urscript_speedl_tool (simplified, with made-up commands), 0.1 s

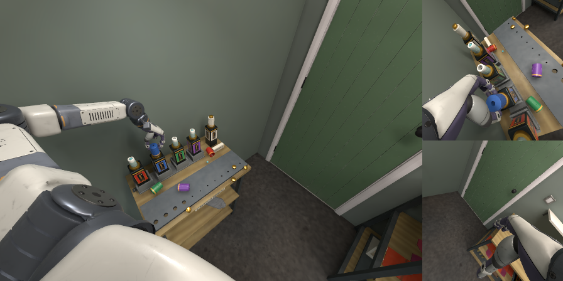R 586 373 -4, 0 100 0, 53 0 85, 96, tips 15 -12 123, 21 106 124, 4 106 125, -13 107 122, -28 104 102. L -281 534 509, -28 93 -25, -69 -37 -62, 36, tips 15 -21 124, 24 -72 126, 6 -72 125, -10 -42 57, -22 -41 51. Base. Head 32 44. Camera 765, 0 69 72, 100 0 0

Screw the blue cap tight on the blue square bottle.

right: speedl(in_tool([0.000, 0.000, 0.000, 0.00, 0.00, 0.00]), a=5)
right: rq_move(0)
right: set_thumb([0.000, 0.000, 0.000])
right: set_index([0.000, 0.000, 0.000])
right: set_middle([0.000, 0.000, 0.000])
right: set_ring([0.000, 0.000, 0.000])
right: set_little([0.000, 0.000, 0.000])
left: speedl(in_tool([-0.001, -0.005, 0.000, 0.02, -0.80, 1.97]), a=5)
left: rq_move(200)
left: set_thumb([0.000, 0.000, 0.000])
left: set_index([0.000, 0.000, 0.000])
left: set_middle([0.000, 0.000, 0.000])
left: set_ring([0.000, 0.000, 0.000])
left: set_little([0.000, 0.000, 0.000])
set_base([0.000, 0.000, 0.00])
set_head([0.00, 0.00])
